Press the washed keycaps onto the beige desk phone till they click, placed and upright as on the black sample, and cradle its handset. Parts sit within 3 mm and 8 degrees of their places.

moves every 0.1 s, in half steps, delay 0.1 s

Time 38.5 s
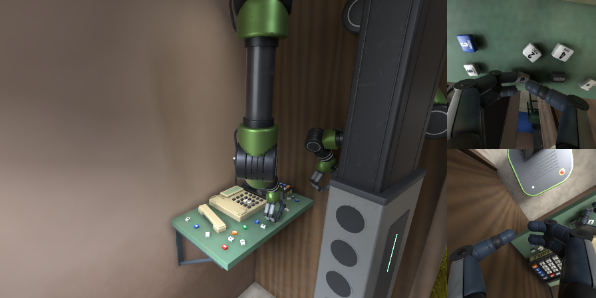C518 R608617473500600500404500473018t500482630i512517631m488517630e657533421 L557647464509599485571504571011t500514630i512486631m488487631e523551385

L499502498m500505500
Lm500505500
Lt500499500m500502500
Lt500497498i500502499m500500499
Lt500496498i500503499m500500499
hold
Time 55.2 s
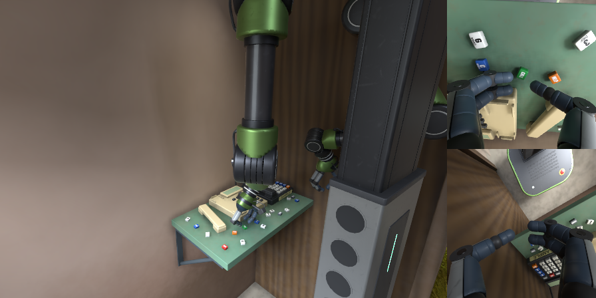C518 R608617473500600500404500473018t500482630i512517631m488517630e657533421 L522644453493599516424505435022t500520629i512480631m488481631e522550380

L499518498t500495500i500505500m500505500
Lt500495500i500505500m500505500
Lt500495500i500505500m500505500
L500500500t500495500i500505500m500505500
L500500500t500495500i500505500m500505500
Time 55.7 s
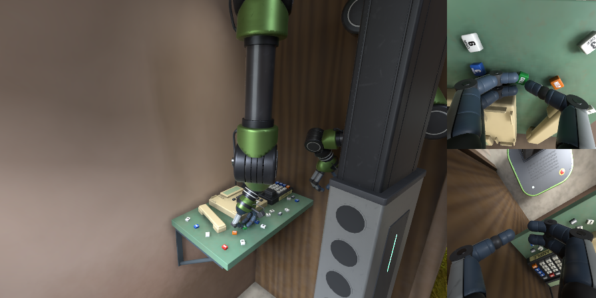C518 R608617473500600500404500473018t500482630i512517631m488517630e657533421 L522647452494599516424506435008t500513629i512487631m488488631e522550381

Lt500501500i500500499m500505500
Li500500499m500505500
Lt500498498i500503498m500500499
Lt500495498i500504499m500500499
hold
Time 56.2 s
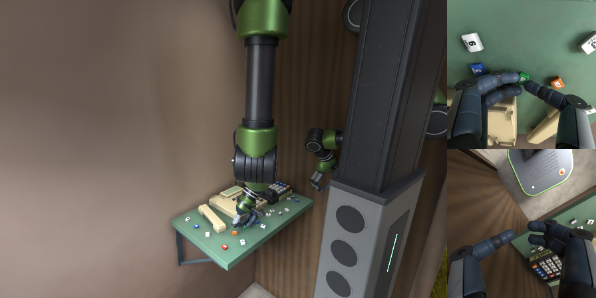C518 R608617473500600500404500473018t500482630i512517631m488517630e657533421 L522647452494599516424506435004t500512629i512488631m488494630e522550381

hold
L500498500i500505497m500501499
L500494500t500496498i500506497
L500474500m500502499
L503452505500504500500
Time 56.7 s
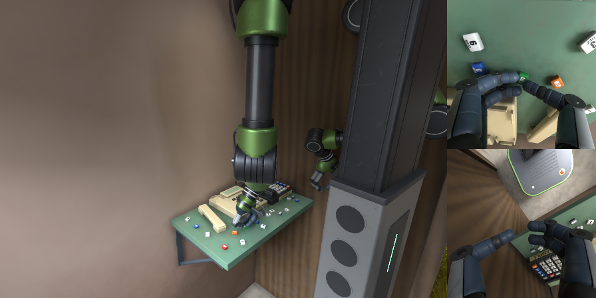C518 R608617473500600500404500473018t500482630i512517631m488517630e657533421 L522646453494599516424506435002t500510629i512487631m488494629e522550381

L511432521500522500500t500495497i500507497
L520426542500542500500
L525442571500568500500
L524466597502588501500
L506486617502602501500
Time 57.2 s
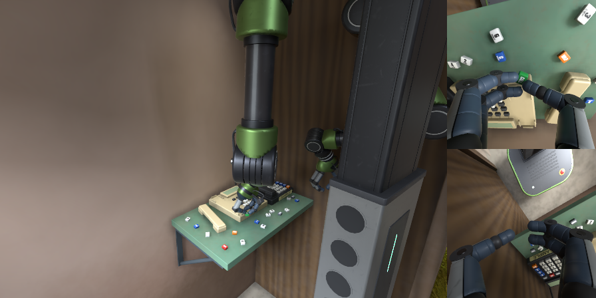C518 R608617473500600500404500473018t500482630i512517631m488517630e657533421 L524635458497599517413506451001t500510629i512487632m488495629e521550379

L485496628501608502500
L456502635501608502500
L438506635501604502500
L432508615502586501500
L442508586504562501500
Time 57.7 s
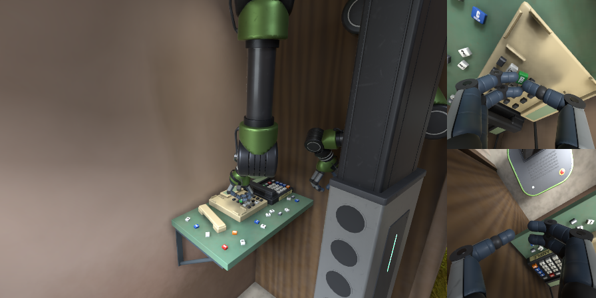C518 R608617473500600500404500473018t500482630i512517631m488517630e657533421 L520634486510599513404506527001t500510629i512487632m488495629e524551391

L462506550504536501500
hold
hold
L498500499502502501500
hold
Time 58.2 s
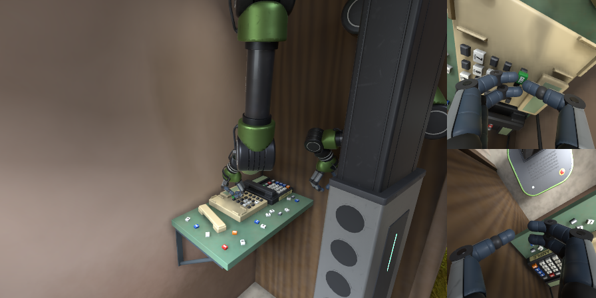C518 R608617473500600499404500473018t500482630i512517631m488517630e657533421 L514635495513598512412506547001t500510629i512487632m488495629e523550399

hold
hold
L498504501
L498510501
L499512502
L500512500
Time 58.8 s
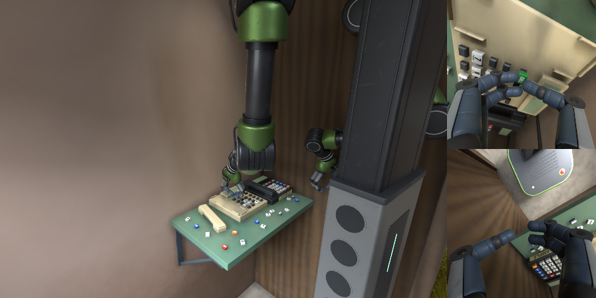C518 R608617473500600499404500473018t500482630i512517631m488517630e657533421 L514636495513598512412505548001t500510629i512487632m488495629e523550399

hold
Lt500496498i500508495
hold
hold
L499500498
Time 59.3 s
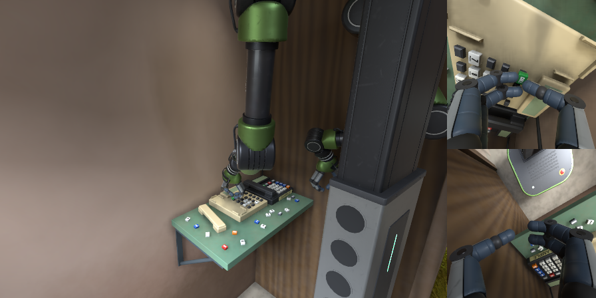C518 R608617473500600500404500473018t500482630i512517631m488517630e657533421 L514637495513598512412505548001t500510629i512487631m488495629e523550400

L498494499
hold
L500498500
hold
L501504498
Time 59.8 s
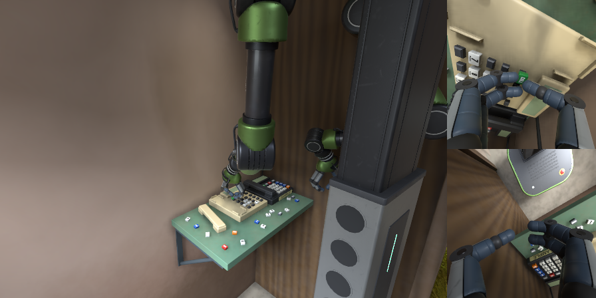C518 R608617473500600499404500473018t500482630i512517631m488517630e657533421 L514637495513598512412505548002t500510629i512487631m488495629e523550400

hold
hold
hold
hold
Lt500498499i500504499
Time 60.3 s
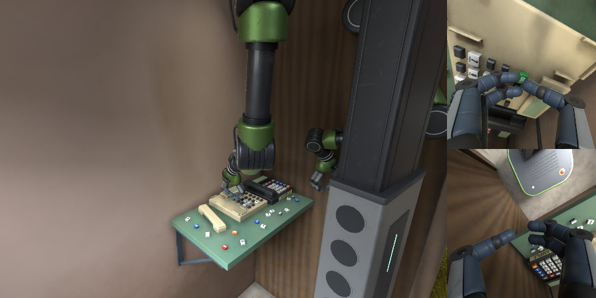C518 R608617473500600499404500473018t500482630i512517631m488517630e657533421 L514638495513598512412505548002t500510629i512487631m488495629e523550400

Lt500499500i500501500
L498492499496502493500t500502500i500498500m500498500
L499484498493502488500t500503500i500497499m500497500
L508482492491504481500t500505500i500495500m500495500
L518490486491504481500t500504500i500498500m500493501
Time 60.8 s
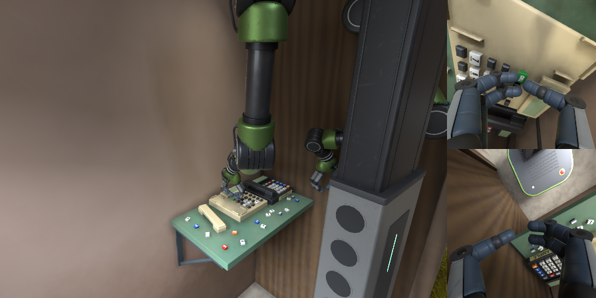C518 R608617473500600499404500473018t500482630i512517631m488517630e657533421 L514637495515598510413509548004t500511629i512486631m488494629e523550400

L518510486491504485500t500503500i500501500m500493501
L513528491m500495501
L505532495i500501500m500497501
hold
L503502495t500503503
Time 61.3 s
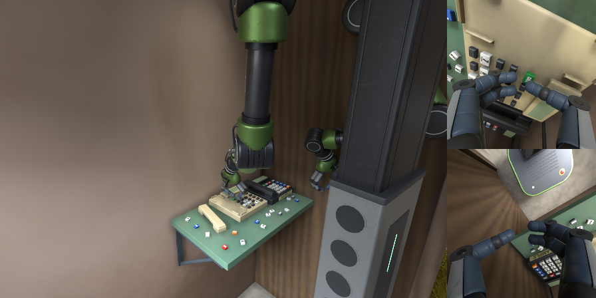C518 R608616473500600500404500473018t500482630i512517631m488517630e657533421 L516637494524597505415518549011t500514627i512485631m488486630e523549402

L504484493t500505505
L504480493t500505505
Lt500504504
Lt500501501
Lt500499499
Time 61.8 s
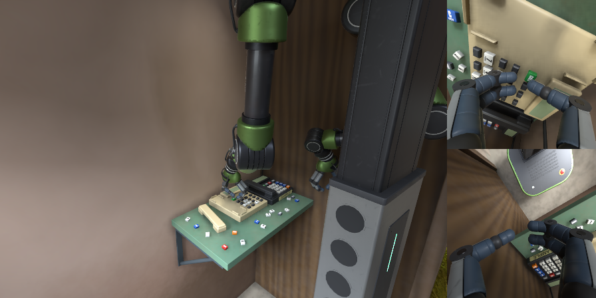C518 R608617473500600499404500473018t500482630i512517631m488517630e657533421 L517636493524597505415519549015t500517631i512485631m488486630e523550400

hold
hold
L500494484502492501500t500505499i500494499m500493500
L502488459501482502500i500494500
L503486418503464505500
L505488379502450507500t500502500m500498500
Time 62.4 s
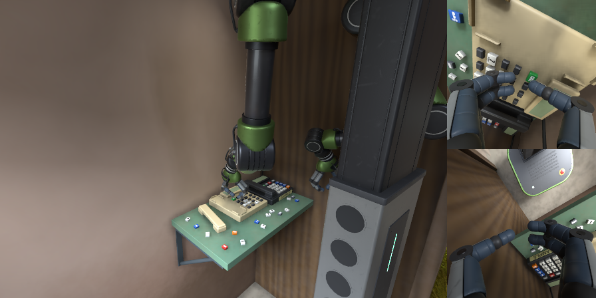C518 R608617473500600499404500473018t500482630i512517631m488517630e657533421 L517635491524597506413518546022t500520629i512481630m488481630e523550398

L505494348502436509500
L507496332502428509500
L507498324501424511500
L505502323501422511500
L504520329499426512500
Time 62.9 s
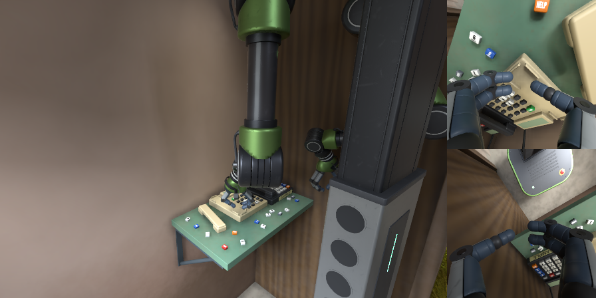C518 R608617473500600500404500473018t500482630i512517631m488517630e657533421 L518634463514598516401513506025t500522629i512479631m488479630e522549372

L503538341497430510500
L503554372496444507500
L502558407497460505500
L500542446497476503500
L501524473
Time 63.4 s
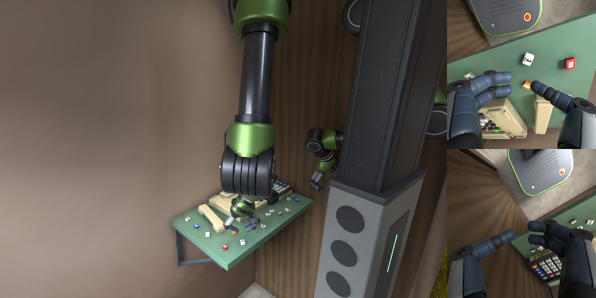C518 R608616473500600500404500473018t500482630i512517631m488517630e657533421 L519641434499598518407506463025t500522629i512479631m488479630e515545357

hold
hold
hold
hold
L500510500t500495500i500505500m500505500
L500518500500502500500
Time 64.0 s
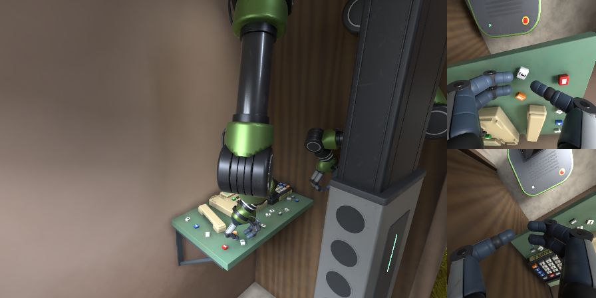C518 R608617473500600500404500473018t500482630i512517631m488517630e657533421 L519644430498598517409505458025t500522629i512479631m488479630e514545357

L500522500t500495500i500505500m500505500
L500518500t500495500i500505500m500505500
Lt500495500i500505500m500505500
Lt500495500i500505500m500505500
Lt500495500i500505500m500505500
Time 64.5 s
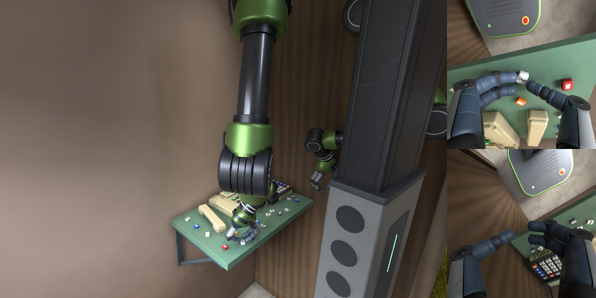C518 R608617473500600500404500473018t500482630i512517631m488517630e657533421 L519647430498598517409505459011t500514629i512486631m488486630e514546358

Lt500500501i500501500m500505500
Lt500501500m500505500
Lm500505500
Lt500498499i500502499m500500499
Lt500496498i500503498m500500499
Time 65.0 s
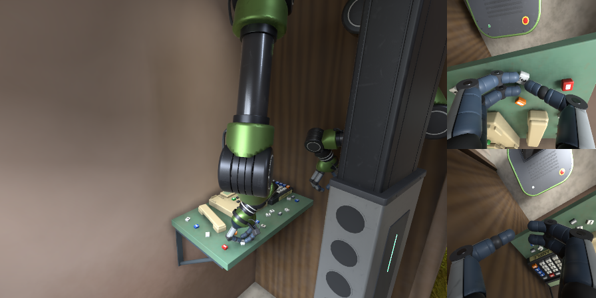C518 R608617473500600500404500473018t500482630i512517631m488517630e657533421 L519647430498598517409505459005t500513630i512488631m488493631e514546358

Lt500495498i500504498m500500499
hold
hold
L500498500i500505497
L501492502t500496498i500506497m500501499
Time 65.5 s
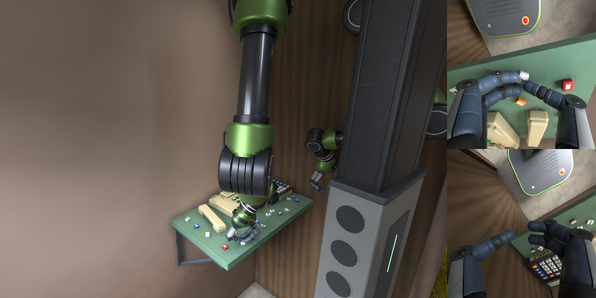C518 R608617473500600500404500473018t500482630i512517631m488517630e657533421 L519647430498598517409505459003t500511629i512488631m488494630e514546358

L503470513500506500500
L504444532500512500500
L507428566500524500500
L513426599500538500500
L519448631500550500500
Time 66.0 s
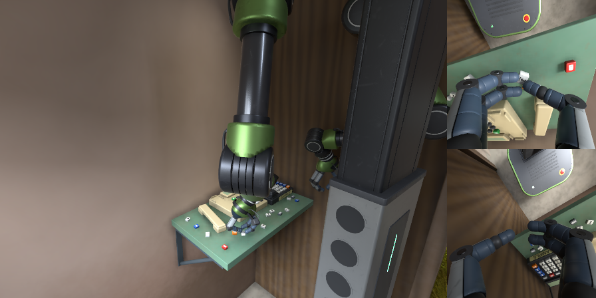C518 R608616473500600500404500473018t500482630i512517631m488517630e657533421 L520639437499598518406505466002t500511629i512488631m488494629e515545358

L522470651500558500500
L524488661500562500500
L522496667500564500500
L522498667502564501500
L523498665502564501500
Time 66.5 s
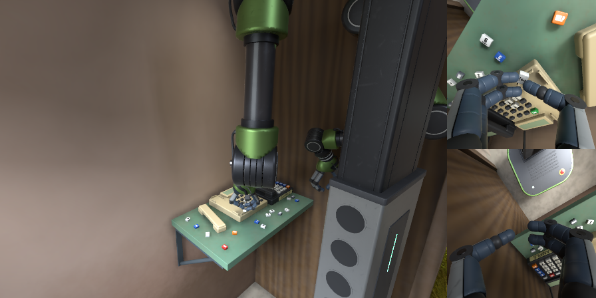C518 R608617473500600500404500473018t500482630i512517631m488517630e657533421 L524634467507599515400506507002t500511629i512488631m488494629e521550375

L521502655502560501500
L518504641502554501500
L515508609502542501500
L511508575502530501500
L506508541
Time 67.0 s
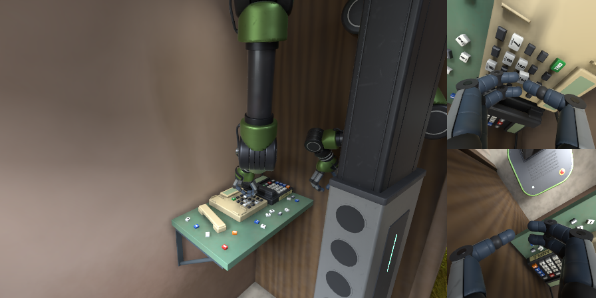C518 R608617473500600499404500473018t500482630i512517631m488517630e657533421 L528635496512599512410506543002t500511629i512488631m488494629e525550400

hold
hold
hold
hold
L500504500502506501500
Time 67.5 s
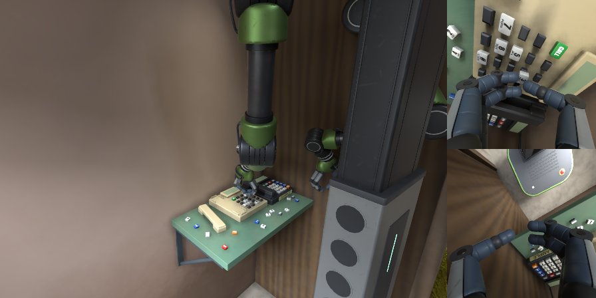C518 R608617473500600499404500473018t500482630i512517631m488517630e657533421 L529636500512599512412505548002t500511629i512488631m488494629e526549405

L500508500502510501500
L500512500500510500500
L499510498
L499506498
hold
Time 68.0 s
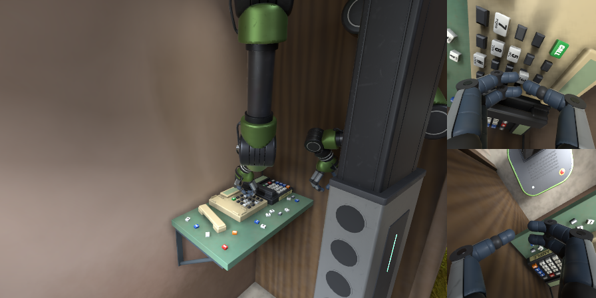C518 R608617473500600499404500473018t500482630i512517631m488517630e657533421 L529637500513599511415505552002t500511629i512488631m488494629e526549405

L501502498
hold
hold
Li500505498m500501500
Lt500499499i500502499
L498494499496500493500t500501500i500499500m500499500
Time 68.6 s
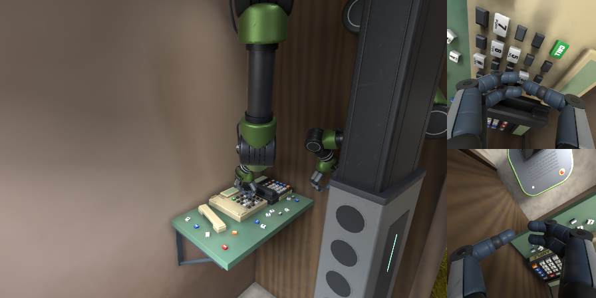C518 R608617473500600499404500473018t500482630i512517631m488517630e657533421 L529637500513599511415505552002t500511629i512488631m488495629e526549405

L499486498493502488500t500502500i500498500m500497500
L506484493491504481500t500504500i500496500m500495500
L515490483489504480500t500504500i500497500m500493501
L515510483m500493501
L509526488496502493500t500502501
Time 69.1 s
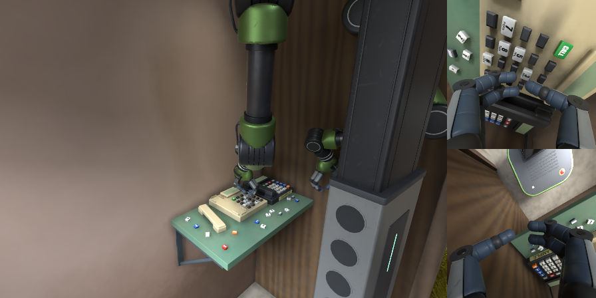C518 R608617473500600499404500473018t500482630i512517631m488517630e657533421 L530636498522597506417516553010t500515629i512485631m488489629e525549405

L503532495m500497501
Li500501499
L502502494
L504484493t500504504
L503480495t500505505
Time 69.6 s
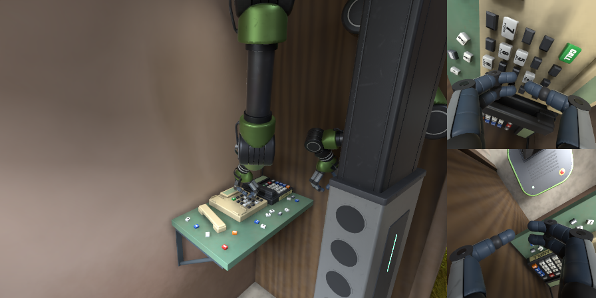C518 R608617473500600500404500473018t500482630i512517631m488517630e657533421 L531638498524597505417518553010t500513626i512485631m488486630e525549406

L501484496
Lt500501500
Lt500499499
hold
hold
L495494488500492500500t500505499i500494500m500493500
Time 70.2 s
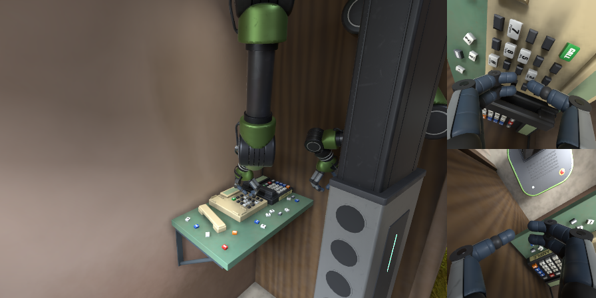C518 R608617473500600499404500473018t500482630i512517631m488517630e657533421 L531636497524597504417518553014t500517630i512485630m488486630e525549405

L489488472500482500500
L478486442501466502500t500505500
L467490413501448504500
L457494381502428507500
L448496360502414507500
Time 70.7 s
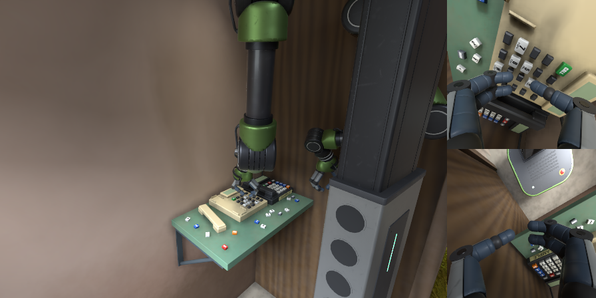C518 R608617473500600499404500473018t500482630i512517631m488517630e657533421 L529634493523597507412518543025t500521629i512480630m488479630e524550397

L441498346502406509500
L438500343500402508500
L438500343498400508500
L438500343496400507500
L439500341494400509500
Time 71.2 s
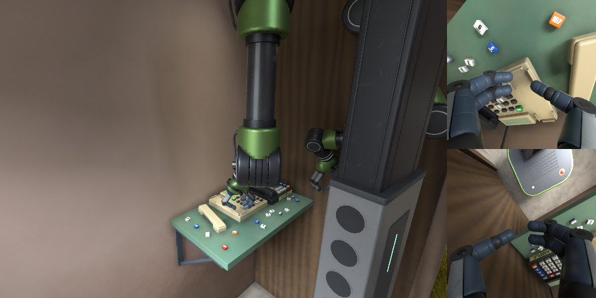C518 R608617473500600500404500473018t500482630i512517631m488517630e657533421 L517633461508598520403513478026t500522630i512479631m488479630e522550373

L440504343494400509500
L445520357494408507500
L454538376495420505500
L465554406495440503500
L476556436495460503500
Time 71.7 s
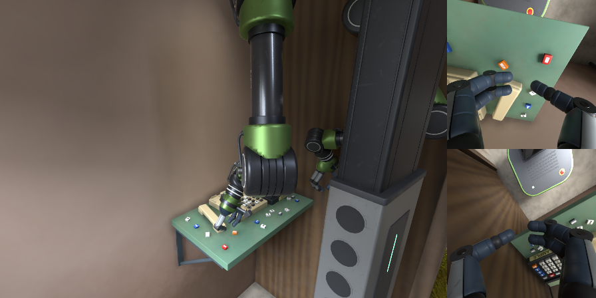C518 R608616473500600500404500473018t500482630i512517631m488517630e657533421 L505636431491598517437508422026t500522630i512479631m488479630e525546357

L487542463496478501500
hold
hold
L500502500500498500500
hold
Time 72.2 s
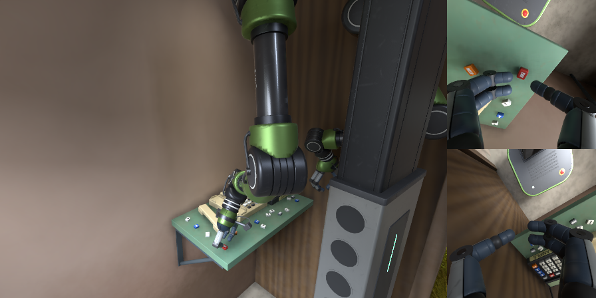C518 R608617473500600500404500473018t500482630i512517631m488517630e657533421 L502643423488598513452505412026t500522630i512479631m488479630e528546357

hold
hold
L500510500t500495500i500505500m500505500
L498520501
L498522501t500495500i500505500
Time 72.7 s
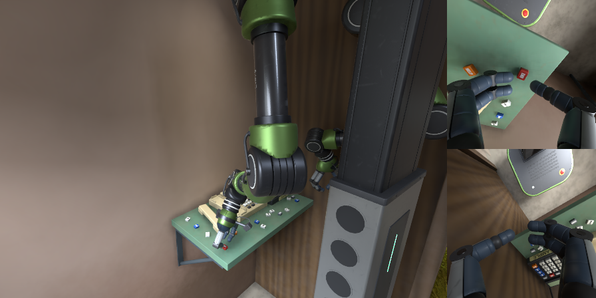C518 R608617473500600500404500473018t500482630i512517631m488517630e657533421 L502644423488598513453505412022t500520630i512481631m488481630e528546357

L498518501t500495500i500505500m500505500
L500510500t500495500i500505500m500505500
Lt500495500i500505500m500505500
Lt500495500i500505500m500505500
Lt500499500i500501500m500505500
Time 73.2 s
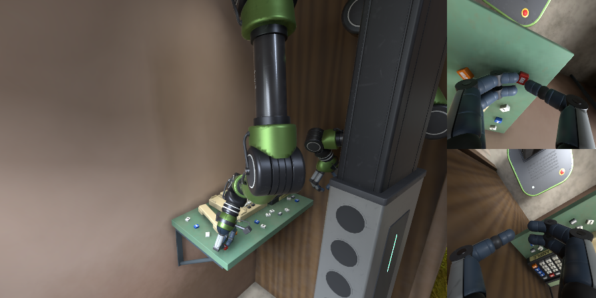C518 R608617473500600500404500473018t500482630i512517631m488517630e657533421 L501647423488598513453505412008t500513630i512488631m488488630e528546359

Li500500499m500505500
Lt500501499i500500499m500505500
Lm500505500
Lt500497499i500502499m500500499
Lt500495498i500504499m500500499
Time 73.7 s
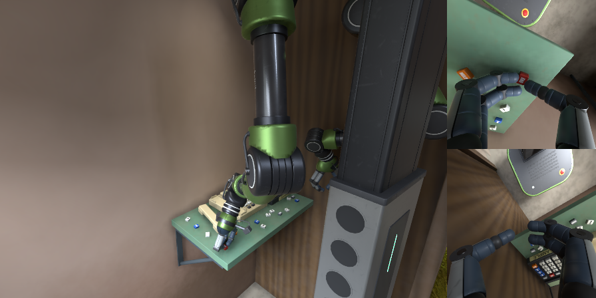C518 R608617473500600500404500473018t500482630i512517631m488517630e657533421 L501647423488598513453505412004t500513629i512487631m488495630e528546359

hold
Lt500497499
Lt500497499i500505498
Lt500496498m500501499
L500498500i500506497
L500482506500504500500
L504456518500510500500
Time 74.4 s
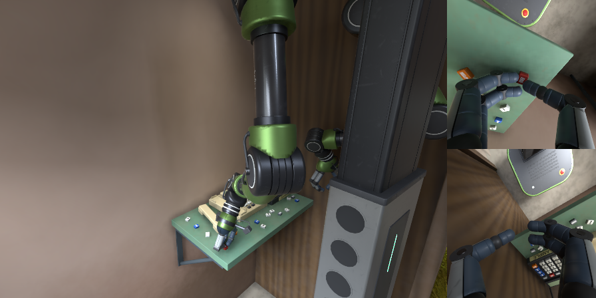C518 R608617473500600500404500473018t500482630i512517631m488517630e657533421 L501647423488598513453505412002t500510629i512487631m488494629e528546359

L511434544500524500500
L520424574500542500500
L529436609500560500500
L536460638500576500500
L542482656500588500500
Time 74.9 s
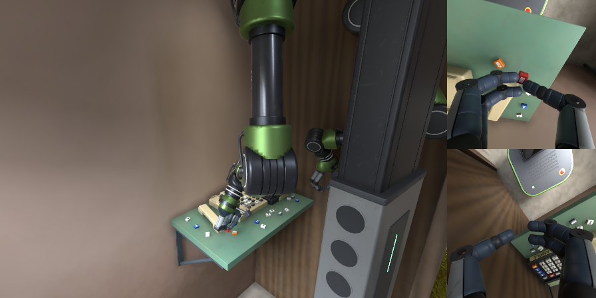C518 R608616473500600500404500473018t500482630i512517631m488517630e657533421 L504636433491598515436506423002t500510629i512487631m488495629e525546359

L545494667500594500500
L546496671500596500500
L548498672500596500500
L546498669502596501500
L546498669502596501500
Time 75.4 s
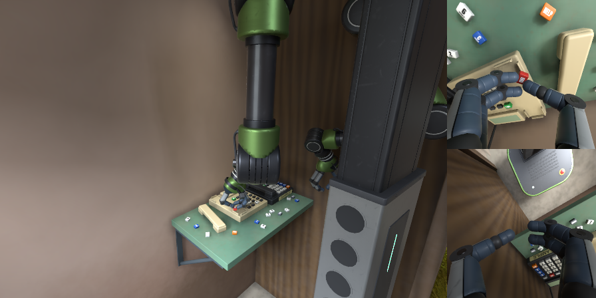C518 R608617473500600500404500473018t500482630i512517631m488517630e657533421 L514634470502599516402505482002t500510629i512487631m488495629e523550380

L542500662502590501500
L538504647502582501500
L530508620502566499500
L521510584502548499500
L513508551502530499500
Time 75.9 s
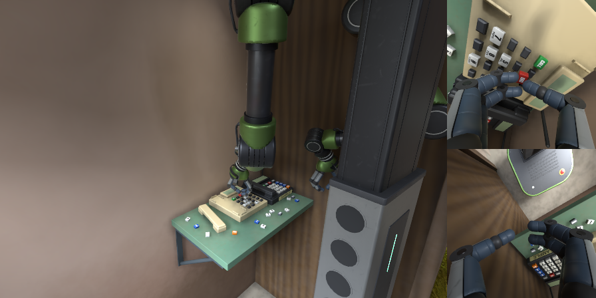C518 R608617473500600500404500473018t500482630i512517631m488517630e657533421 L522634498510599513407505536002t500510629i512487631m488495629e525549403

L506504524
hold
hold
hold
L499506498500496500500
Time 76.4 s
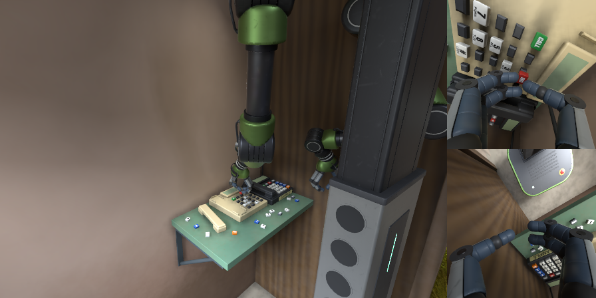C518 R608617473500600499404500473018t500482630i512517631m488517630e657533421 L524635505513598512412505548002t500510629i512487631m488495629e525548409

L498510499500492500500
L498512499
L500510500
L501508498
hold
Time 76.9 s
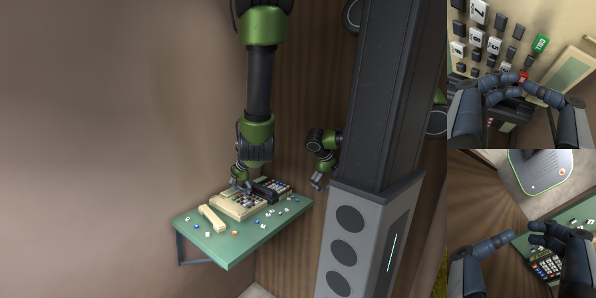C518 R608617473500600499404500473018t500482630i512517631m488517630e657533421 L524637505512598512411505545002t500510629i512487631m488495629e525548411

hold
hold
hold
Li500505498m500501500
Lt500499499i500502499
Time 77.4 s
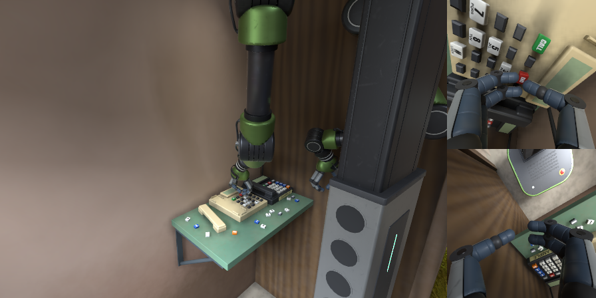C518 R608617473500600499404500473018t500482630i512517631m488517630e657533421 L524638505512598512411505545002t500510629i512488631m488495629e525548411

L498494499498502493500t500501500i500499500m500499500
L499484498493502486500t500503500i500498500m500497500
L508482492491504481500t500504500i500496500m500495500
L518488486491504481500t500504500i500497500m500492501
L518510486493502486500i500499500m500493501
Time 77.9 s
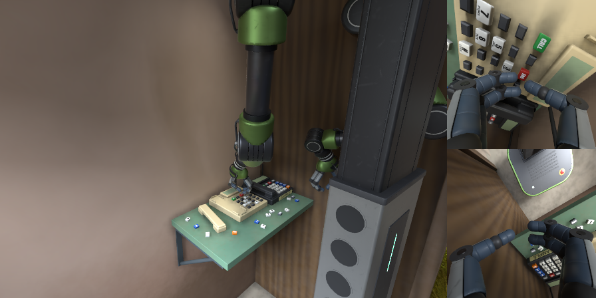C518 R608617473500600499404500473018t500482630i512517631m488517630e657533421 L524636504519598509412513546008t500514629i512485631m488492629e525548411

L511528490m500495501
L505530495t500501501m500497501
hold
L503502495t500503503
L504484493t500504504
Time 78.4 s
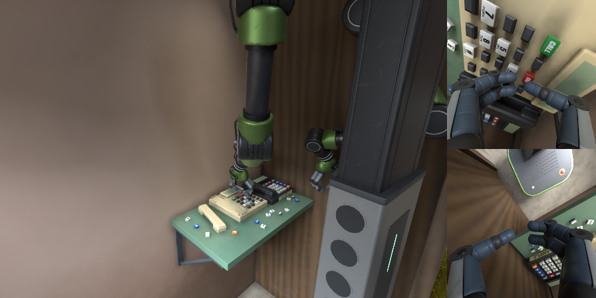C518 R608617473500600500404500473018t500482630i512517631m488517630e657533421 L526638503524597507413518546010t500513626i512485631m488486630e524547412

L504482493t500505504
Lt500504503
L501490498t500501500
Lt500499499
hold
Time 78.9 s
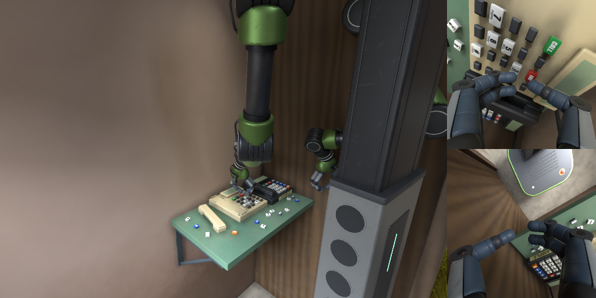C518 R608617473500600499404500473018t500482630i512517631m488517630e657533421 L527636503524597506413518546015t500518630i512485631m488485630e525548410

hold
L501494488500488500500t500505500i500494500m500494500
L505488472501472502500
L511488443501440504500
L518490418502412507500i500498500m500497500
L523494396502390509500
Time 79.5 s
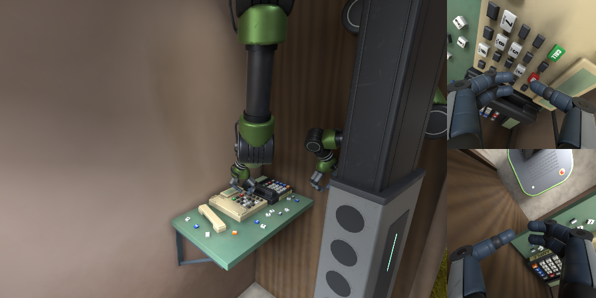C518 R608617473500600499404500473018t500482630i512517631m488517630e657533421 L527634501523597509409518538023t500521630i512480631m488481630e525549406

L524496386499378510500
L525498382497370512500
L524502384493368511500
L524520386491372510500
L522538394490380508500
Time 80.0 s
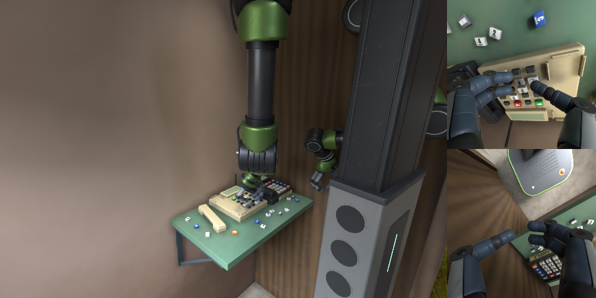C518 R608617473500600500404500473018t500482630i512517631m488517630e657533421 L531633480505598521408513462026t500522630i512479631m488479630e525550395

L517552411490404506500
L513556435493430502500
L508542463494458500500
hold
hold
